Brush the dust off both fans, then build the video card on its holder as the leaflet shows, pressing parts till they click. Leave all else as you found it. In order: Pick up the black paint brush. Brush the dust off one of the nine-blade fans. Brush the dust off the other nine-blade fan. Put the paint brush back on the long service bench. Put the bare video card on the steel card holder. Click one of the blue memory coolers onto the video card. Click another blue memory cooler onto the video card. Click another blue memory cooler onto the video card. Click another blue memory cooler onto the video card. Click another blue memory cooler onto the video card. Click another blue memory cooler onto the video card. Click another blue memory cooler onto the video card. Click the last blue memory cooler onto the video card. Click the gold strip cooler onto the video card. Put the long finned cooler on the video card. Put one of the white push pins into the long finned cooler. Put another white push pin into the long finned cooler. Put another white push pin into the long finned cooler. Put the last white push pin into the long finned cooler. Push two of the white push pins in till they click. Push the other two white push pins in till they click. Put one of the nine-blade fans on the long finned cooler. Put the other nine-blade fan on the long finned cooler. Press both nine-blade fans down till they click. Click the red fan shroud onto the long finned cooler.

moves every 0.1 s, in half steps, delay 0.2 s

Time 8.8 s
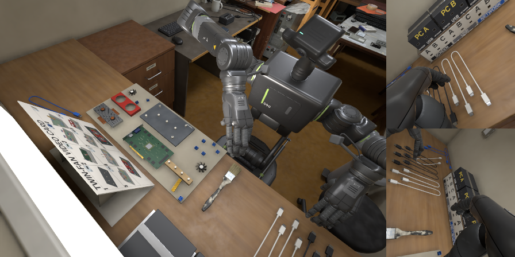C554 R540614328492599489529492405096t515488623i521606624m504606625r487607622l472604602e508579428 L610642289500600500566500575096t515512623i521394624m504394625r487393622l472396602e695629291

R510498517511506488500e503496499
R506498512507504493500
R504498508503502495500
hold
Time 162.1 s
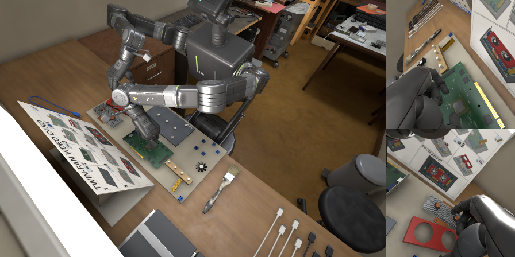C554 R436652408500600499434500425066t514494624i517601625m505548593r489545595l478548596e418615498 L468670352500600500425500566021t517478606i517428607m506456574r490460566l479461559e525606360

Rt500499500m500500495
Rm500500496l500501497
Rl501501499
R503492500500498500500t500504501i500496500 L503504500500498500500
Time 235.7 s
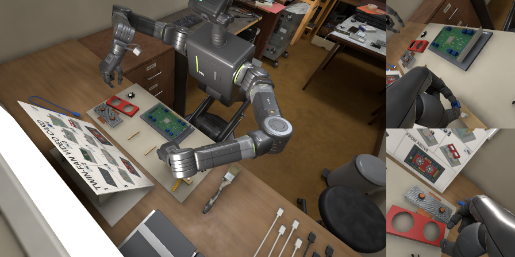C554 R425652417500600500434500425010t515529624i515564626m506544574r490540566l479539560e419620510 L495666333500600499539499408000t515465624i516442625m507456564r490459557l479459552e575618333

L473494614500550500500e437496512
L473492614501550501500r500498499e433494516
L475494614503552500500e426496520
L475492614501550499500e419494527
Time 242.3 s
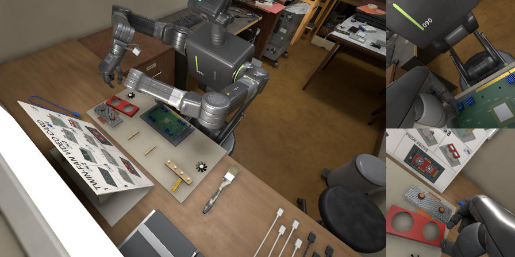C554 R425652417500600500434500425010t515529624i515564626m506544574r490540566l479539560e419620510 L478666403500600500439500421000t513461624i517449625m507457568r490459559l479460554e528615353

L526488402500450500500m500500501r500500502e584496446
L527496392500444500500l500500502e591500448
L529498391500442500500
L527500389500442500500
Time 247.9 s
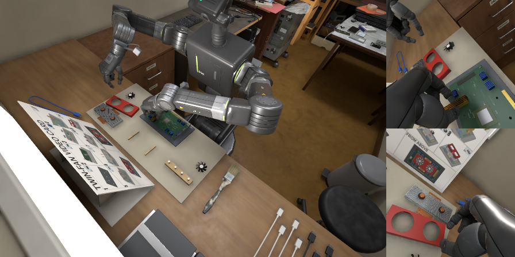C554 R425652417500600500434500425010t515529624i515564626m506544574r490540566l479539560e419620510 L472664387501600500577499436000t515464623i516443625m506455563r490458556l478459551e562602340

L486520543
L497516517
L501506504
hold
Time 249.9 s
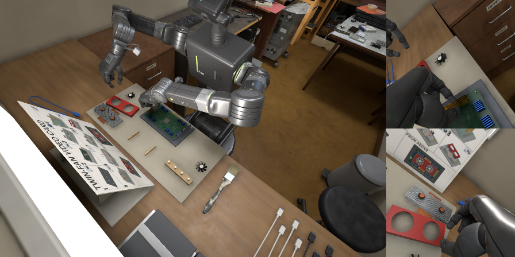C554 R425652417500600500434500425010t515529624i515564626m506544574r490540566l479539560e419620510 L467670400501600501576500435000t515464624i516443625m506455563r490457556l478459551e549601345

hold
L503506500t504472488i505528486
L503512500t505468485i506532483
L503520500t505467484i506532482
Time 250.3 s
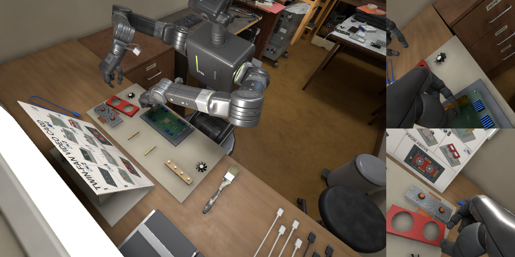C554 R425652417500600500434500425010t515529624i515564626m506544574r490540566l479539560e419620510 L467670400501600501576500435000t516464624i516443625m506455563r490457556l478459551e549601345

L503526500i506532482
hold
L504524499
hold
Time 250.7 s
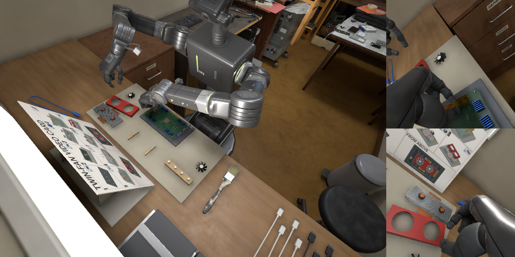C554 R425651417500600500434500425010t515529624i515564626m506544574r490540566l479539560e419620510 L467671400500600501576501435000t516464624i517444625m506455563r490457556l478459551e549602345

hold
L506514500t503474489i505525488e496494504
L506506500t501491497i501509497e498492504
L503500500t500501500i501500500
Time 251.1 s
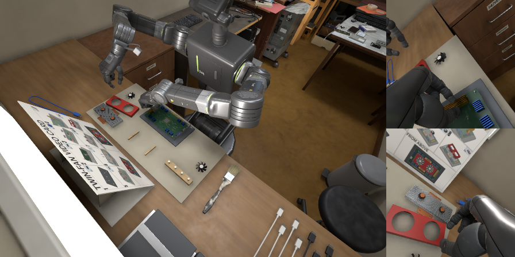C554 R425652417500600500434500425010t515529624i515564626m506544574r490540566l479539560e419620510 L467671400500600501576501435000t515464623i517444625m506455563r490457556l478459551e549602344

L503496500t500501500i500499500
L504496499t500501500i500498500
L504494502t500502500i499498500
L504492502t501504500i500497500
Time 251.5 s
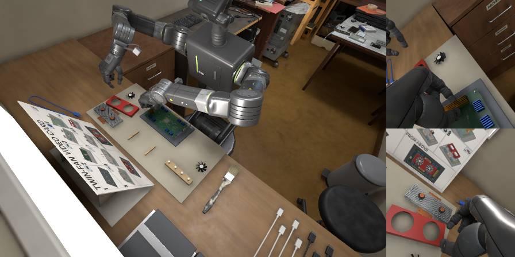C554 R425652417500600500434500425010t515529624i515564626m506544574r490540566l479539560e419620510 L467671400501600501576500435003t515466624i516442625m506455563r490457556l478459551e549601345

L503490500
L503488500t500502500i500497500m500500502r500501502l500501502
L503484500i499498500m500502504r500501504l500501503
L503476500i499498500m500501507r500502507
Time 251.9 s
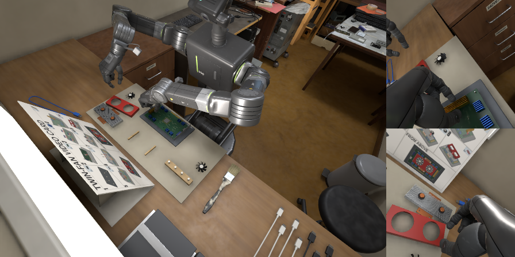C554 R425652417500600500434500425010t515529624i515564626m506544574r490540566l479539560e419620510 L468670400501600501576500435007t516469624i516439625m506455563r490457556l478459551e549601345

R501496499t500497500i500503499 L501466499m500500504l501501505
R500484494t500492500i500508499 L501446499500498500500m500500503r500500503
R498474486t500487500i500514500 L504428499m500500502r500500502l500500503e514470509
R489480459t500483500i500517500 L509406495500494500500r500500502l500500502e524460511
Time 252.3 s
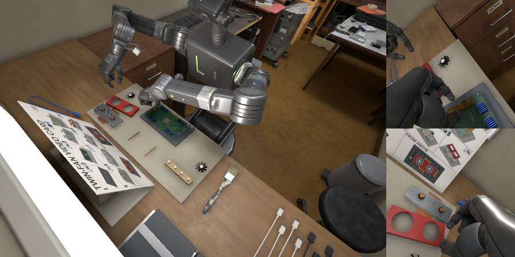C554 R425652417500600500434500425010t515529624i515565626m506544575r490540566l479539560e419620510 L467666400501600501576500435008t515470624i515436625m506457569r490459562l478460555e550599345

R477494431t500485500i500515500 L515394486500488500500t500501501m500500502r500500502l500500502e535454511
R469514411 L525394468500476500500m500500502r500500502e555450509
R467532410 L538408450500464500500m500500502e575448509
R474556423499498501500 L556440434500448500500m500500502e597450510
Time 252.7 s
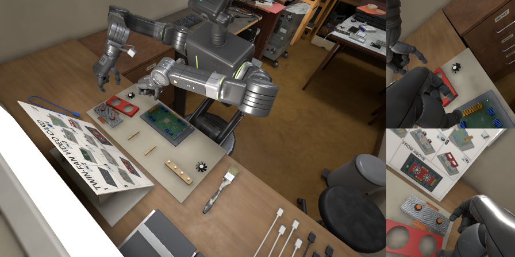C554 R421649407500600500434500425039t515510624i515584625m506544575r490540566l479539560e418618502 L469646398501600501580500440009t515471624i515436625m507457571r490459565l478460559e555592347

R479572440499498501500 L568468417499436501500m500500502e609456513
R490568466 L573486412499430501500e609472510
R495554486 L573490409499428499500e599496500
R500530497 L575492407499428499500e588522489
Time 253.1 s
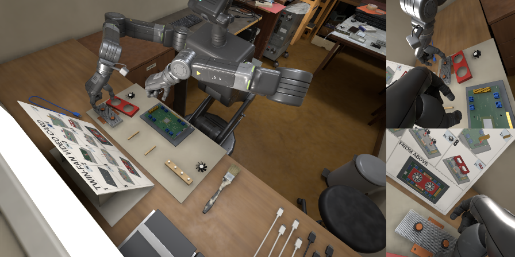C554 R416660393500600501435500424043t515507624i515586625m506544575r490540566l479539560e416621489 L480635383500600501596500473009t515471625i515436625m507457573r490459566l478460559e574582349

L574494406499428499500e576540481
R503500500 L572494405497428500500e566548479
L572494405499426499500e556542486
R501498501 L572494407497426497500e547538489
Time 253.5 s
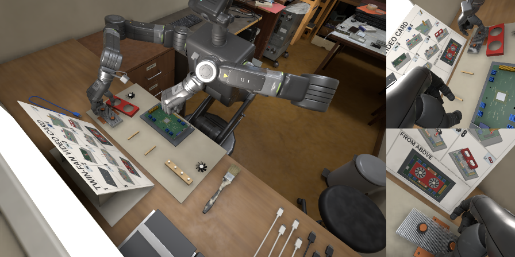C554 R415666392500600500435500424043t515507624i515586625m506544575r490540566l479539560e416624488 L495634364499600501597500523009t515471625i515436625m507457574r490459566l478460559e593584348

L571500412497430497500
L554510429497446497500
L537518454499464499500
L518514478499482499500
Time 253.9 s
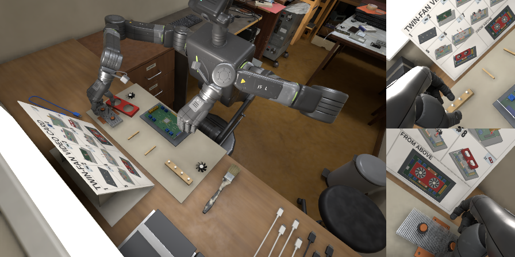C554 R415666392500600500435500424043t515507624i515586625m506544575r490540566l479539560e416624488 L508634346499600500575500566009t515471625i515436625m507457574r490459566l478460559e604592345

L507506493499492499500
hold
L501498501
hold
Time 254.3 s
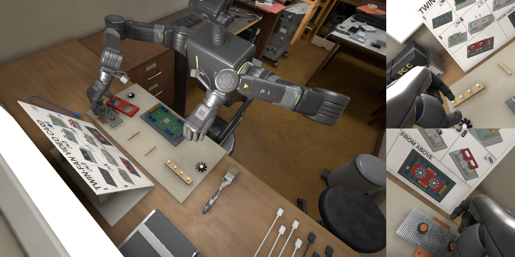C554 R415666392500600500435500424043t515507624i515586625m506544575r490540566l479539560e416624488 L512636342500600500566500575009t515471625i515436625m507457574r490459566l478460559e607594345

R501508501 L500490500499504499500t500496499i500502500
R503524503500502500500 L497476500499510499500t500488497i501510497m500500499r500500499l501500499
R503538503t500506500i500494500 L489470497497524497500t500496499i500502499m500499500r500500501l501501500
R503542503 L478476494496546496500t501490497i502509497m500500499r500500499l501500499
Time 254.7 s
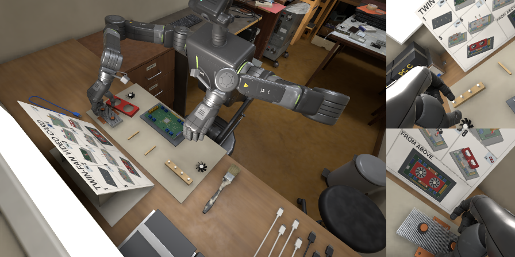C554 R415667392500600500435500424043t515507624i515586625m506544575r490540566l479539560e416624488 L512635341500600499567500574007t515469624i515437625m507457574r490459566l478460559e606594345

R501534501t500506500i500494500 L471490489493564496500t499505502i499496502m500500501r500500501l500500501
R501518501t500504500i500495500 L469500488492572497500t500497499i500503499m499500500r500500499l500500499e490520487
R501506501t500499500i500499500 L469506488492574497500t501490497i501509497m500500497r500500497l500500498
Rt501509499i501490499m500500498r500500499l500500499 L469508488490576498500t500504501i499497501m500500501r500500501l500500501
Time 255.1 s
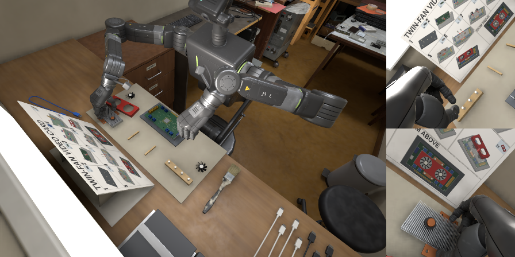C554 R416674392500600500434500425035t515512624i515581625m506544575r490540566l479539560e416627488 L508631340503600496585500553000t516462623i517444623m507457573r490459565l479461559e605596344

Rt502519497i502481497m500500497r500500497l500500497 L469510488489576500500
Rt502526495i503474495m500500497l501500497 L468508486490576501500m500500502r500500502l500500502
Ri502475495m500500497r500500497 L468510489490576501500e461524482
Rt501527495i502473495m500500497r500500497l501501497 L469516488490576504500e455526482
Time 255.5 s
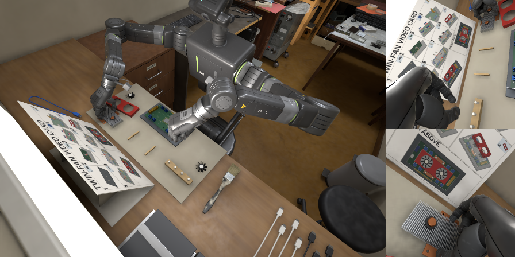C554 R416675392500600500434500425033t515514624i516579625m506544572r490540564l479539558e416628489 L500633336500599488600500497002t515466624i516440625m507457574r490460566l479461560e601601341

Rm500500497 L472538488491570505500i500499500e461534482
Rm500500497r500500497 L476568489493560504500e462542480
R500496503t502527495m500500497r500500497l500500498e500496500 L482594492494546503500e474550484
R500490503 L489604494496530504500e486554485
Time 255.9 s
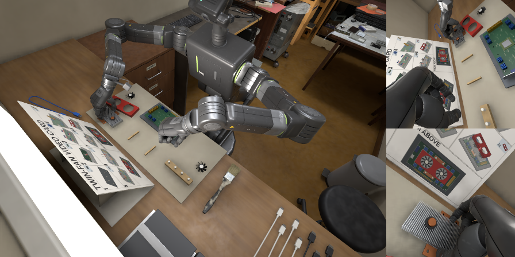C554 R416675392500600500434500425032t515514624i515579625m506544569r491540561l479540555e416628489 L494639334491598484586500450005t515468625i515439625m507457574r490460566l478461560e593606337

R504478502m500500497r500501497l500500498 L496592498497516503500e493544490
R514462500 L501574501e500530494
R540452498 L501546501e503520497
R571456494i503473494m500501498r499501499l500501499 L503520500
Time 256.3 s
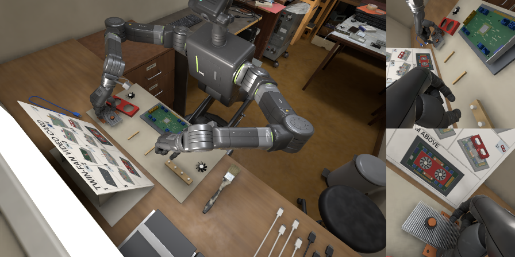C554 R416673392500600500434500425032t515514624i515579625m506544565r491541558l479540553e416627489 L491659333487598484575500434005t515468625i516439625m507457574r490460566l478461560e590616334

R596466492
R606478490
R612484491r500501499l500501499e508480438
R611488492e512478431
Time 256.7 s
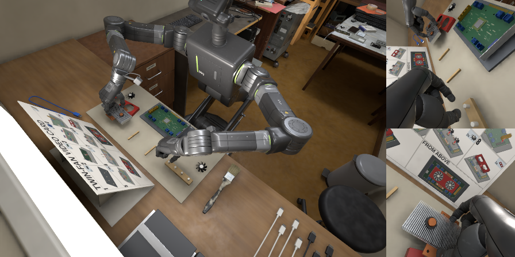C554 R430666391500600500434500425033t515514624i515579625m506545563r490542557l479541552e416623484 L491663332486598484575500434005t515468625i516439625m507457574r490460566l478461560e590618334

R609490491e516480424
R609488491e522482419
R611490492e528484413
R611490492e537478411
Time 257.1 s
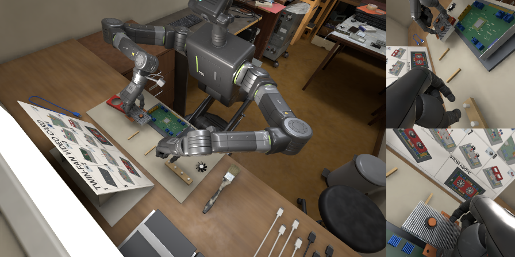C554 R452664388499600500434499425033t515514624i515579625m506545563r490542556l478542551e418619471 L491663332487598484575500434005t515468625i516439625m507457574r490460566l478461560e590618334

R608494492
R606496490
R588508494
R555520497
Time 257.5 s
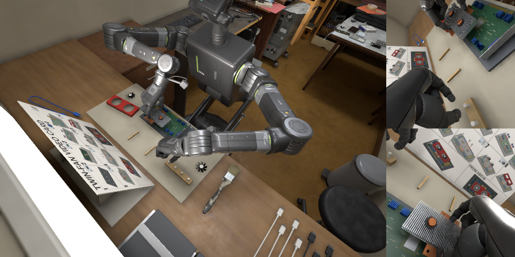C554 R474663386499600500434499425033t515514624i515579625m506545563r490542556l478542551e425615453 L491663332486598484575500434005t515468625i516439625m507457574r490460566l478461560e590618334

R525520501
R508510503 L498496504
hold
hold
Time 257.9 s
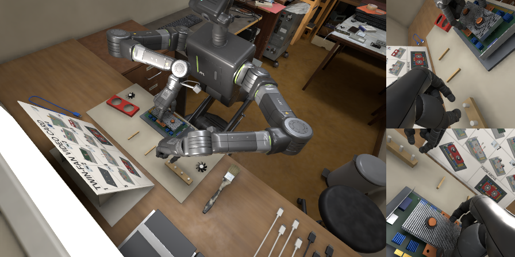C554 R485667385499600500434500425033t515514624i515579625m506545563r490542556l478542551e432616442 L491663332487598484575500434005t515468625i516439625m507457574r490460566l478461560e590618334

hold
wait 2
R497496503 L498498504
L497498506
hold
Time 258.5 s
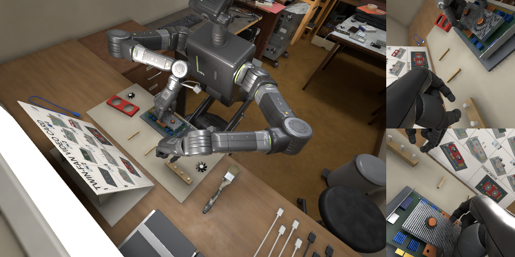C554 R485667385500600500434500425033t515514624i515579625m506545563r490542556l478542551e432616441 L491663332486598484575500434005t515468625i516439625m507457574r490460566l478461560e590618334

hold
hold
R500502503499500499500
R498506504500498497500
R498510504
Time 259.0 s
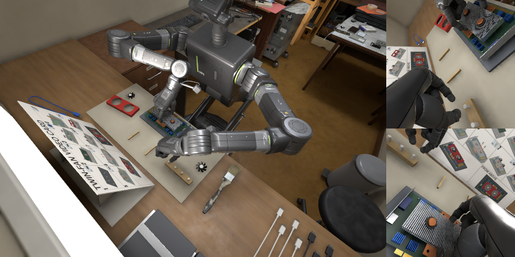C554 R485667385500600500434500425033t515514624i515579625m506545563r490542556l478542551e432616442 L491663333486598484575500434005t515468625i516439625m507457574r490460566l478461560e590618334

R500508503
R500506503
R500504503
R500502503t501526495
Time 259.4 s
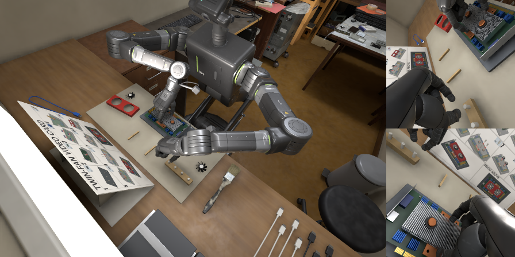C554 R484669385501600500435501424033t515514624i515579625m506545563r490542556l478542551e431618442 L491663333487598484575500434005t515468625i516439625m507457574r490460566l478461560e590618334

hold
hold
R500498503t501514498i502486498 L501514501
R500496503t501500500i500499500 L501530501
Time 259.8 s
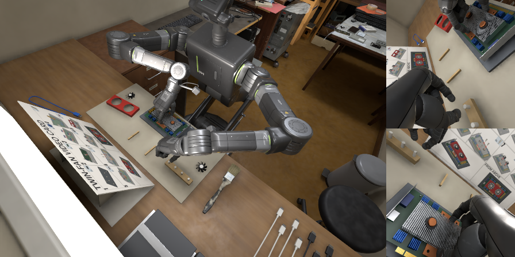C554 R484670385501600500435500424033t515514624i515579625m506545563r490542556l478542551e431618442 L491663333486598484575500434005t515468625i516439625m507457574r490460566l478461560e590618334

R500494503t500499500i500501500 L501540501
R499492501t500498500i500501500 L500538503501500501500t500496500i500502500
R500490503t500498500i500502500 L500524503t500494500i500504500
R500486503t500498500i500502500 L500510503t500494500i500504500
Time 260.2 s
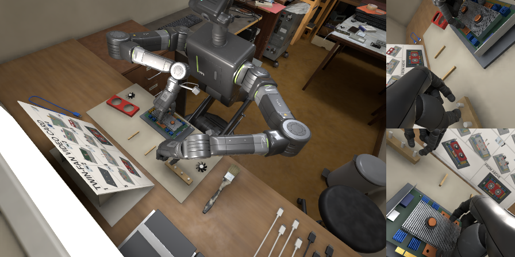C554 R484669385501600500435501424036t515512624i515581625m506545563r490542556l478542551e431618442 L491670332487598484575500434005t515468625i516439625m507457574r490460566l478461560e590621333

R500484503t500494500i500506500m500499504r500500503l500499503e501488501 Lt500494500i501505500
R500478503t500496500i500505500m500498507r500499504e503480503 L500500503i501505500
R497462503m500498508r500497504l501498506 Lt500496499i500503499
R490442507m500500506r500499505l500499503 L500498503t500496498i500503498m500500498r500500498l500500498
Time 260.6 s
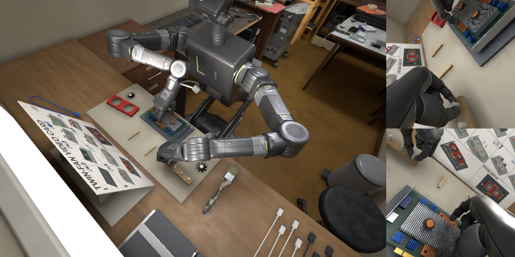C554 R484667385501600500435501424041t515508624i515585626m506544565r490542557l478541552e431617442 L491672332486598485575501434000t515463625i516442626m507457574r490460566l478461560e590623333

R468432516m500501504l500500503 Lm500500497r500500497
R445434527m500501503r500500504l500500502 Lm500500497l501500497
R424450539r500500502 L498492504t501497499m500500497r500499498
R412468544r500500502 L498484504
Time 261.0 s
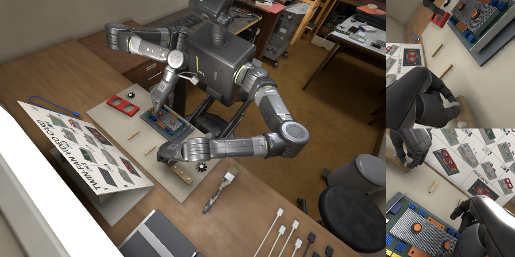C554 R480656387501600500435501424044t515506624i515587625m506543573r490541563l478540557e430611446 L491672332486598485575501434000t515462624i516442625m507456572r490460564l478461558e590623333

R408482545r500500502l500500501 L500476503e499486501
R408490545 L500472503
R407492547499502501500e474518604 L498466513
R405494545e481520603 L493462528
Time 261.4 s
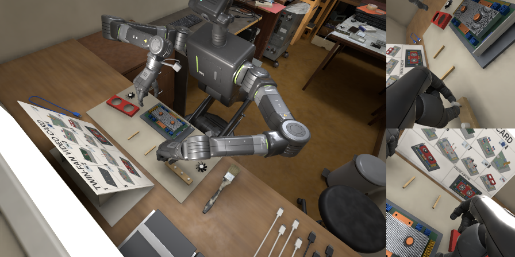C554 R463650395501600500435501424044t515506624i515587625m506544574r490540566l478540558e421612464 L491669333486598485575501434000t515462624i516443625m507456570r490459562l479461556e590622333

R405496545l501499501e488520602 L484464559
R412500544 L475472587
R434508535 L469482604
R455514523 L470488608e457470504
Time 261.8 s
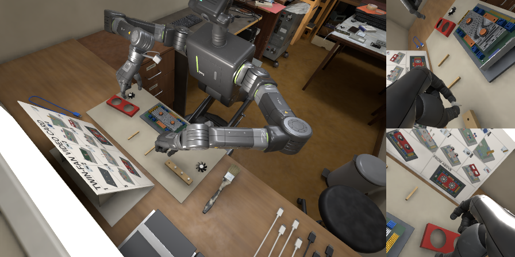C554 R444649404501600500434500425044t515506624i515587625m506544574r490540566l479539559e417616486 L489663340486598485575501434000t515462624i516443625m507456570r490459562l479461556e589618334

R478512509 L471492607e456468506
L471494607500500500500e450464508
L471498607
L473504600
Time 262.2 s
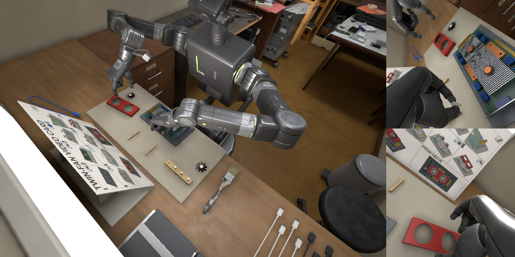C554 R436652408501600499434500425044t515506624i515587625m506544574r490540566l479539560e417620496 L482661362486598484575500434000t515462624i516443625m507456570r490459562l479461556e582612334

L481516573
L490524542
L498518518
hold
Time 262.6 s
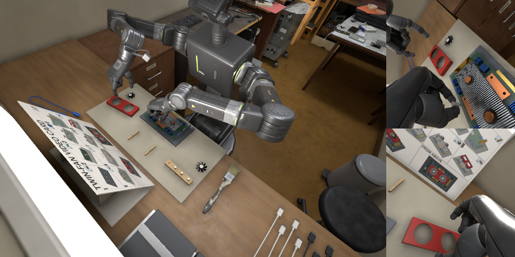C554 R436652408501600499434500425044t515506624i515587625m506544574r490540566l479539560e417619496 L477663379487598484575500434000t515462624i516443625m507456570r490459562l479461556e571607337

hold
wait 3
L503498497
R504496499
hold
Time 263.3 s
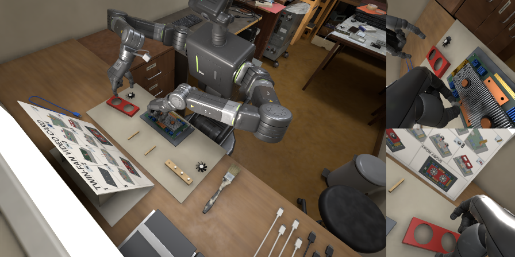C554 R436652408501600499434500425044t515506624i515587625m506544574r490540566l479539560e417619496 L477665380486598485575500434000t515462624i516443625m507456570r490459562l479461556e570607337

hold
R501498501
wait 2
L500500506
L495502510
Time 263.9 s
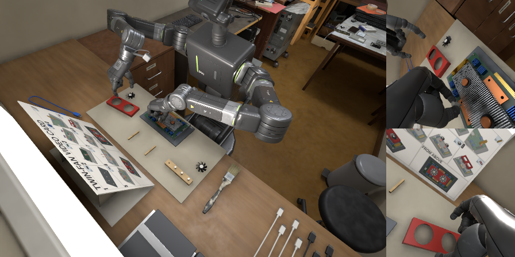C554 R436652408501600499434500425044t515506624i515587625m506544574r490540566l479539560e417619496 L477665380486598485575500434000t515462624i516443625m507456570r490459562l479461556e570607336

hold
L497500503500498500500
L500500500
L500502500e499494501
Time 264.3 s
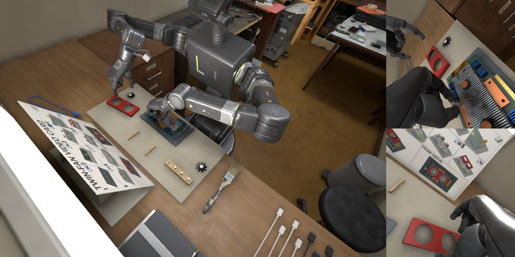C554 R436652408501600499434500425044t515506624i515587625m506544574r490540566l479539560e417619496 L476665381486598485575500434000t515462624i516443625m507456570r490459562l479461556e568607337

L500502500
L497502500
hold
L500504500
